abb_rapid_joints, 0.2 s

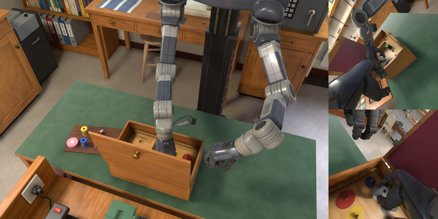R joints -16 59 -7 43 10 -65 -7, 685 33 107, 0 0 -100, 88 47 0, 21, tips 14 28 124, 24 62 126, 7 65 125, -10 43 56, -22 41 51. L joints 24 74 -41 40 76 -90 -85, 656 205 187, 20 1 -98, -5 100 0, 30, tips 15 -24 124, 24 -70 126, 6 -69 125, -10 -40 66, -22 -39 60. Torso joints 582. Base. Camera 1179 239 1040, -61 -28 -75, -40 92 -2
T_ROB_R: MoveAbsJ [-16.4,59.4,-7.4,43.2,10.3,-65.2,-6.7], vmax, fine, tool0;
T_ROB_R: g_MoveTo 20.7;
T_ROB_R: Set_thumb [14.5,27.5,124.2];
T_ROB_R: Set_index [24.3,61.7,125.6];
T_ROB_R: Set_middle [6.5,64.6,125.3];
T_ROB_R: Set_ring [-9.9,43.1,55.5];
T_ROB_R: Set_little [-21.7,41.5,50.8];
T_ROB_L: MoveAbsJ [24.1,73.7,-40.7,40.5,76.0,-89.8,-84.6], vmax, fine, tool0;
T_ROB_L: g_MoveTo 30.2;
T_ROB_L: Set_thumb [15.3,-24.3,124.0];
T_ROB_L: Set_index [24.0,-69.6,125.8];
T_ROB_L: Set_middle [6.0,-69.4,125.4];
T_ROB_L: Set_ring [-9.7,-40.1,65.9];
T_ROB_L: Set_little [-21.5,-39.3,59.6];
Set_torso [581.9];
Set_base [0.0,0.0,0.0];

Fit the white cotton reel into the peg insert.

T_ROB_R: MoveAbsJ [-16.4,59.4,-7.4,43.2,10.3,-65.2,-6.8], vmax, fine, tool0;
T_ROB_R: g_MoveTo 6.1;
T_ROB_R: Set_thumb [14.9,33.5,123.2];
T_ROB_R: Set_index [23.8,59.2,125.1];
T_ROB_R: Set_middle [6.0,61.7,124.3];
T_ROB_R: Set_ring [-10.3,42.5,55.6];
T_ROB_R: Set_little [-21.0,40.7,51.7];
T_ROB_L: g_MoveTo 30.1;
T_ROB_L: Set_thumb [15.3,-24.4,124.0];
T_ROB_L: Set_middle [5.8,-68.8,125.1];
T_ROB_L: Set_ring [-9.8,-40.1,66.0];
T_ROB_L: Set_little [-21.3,-39.3,59.6];
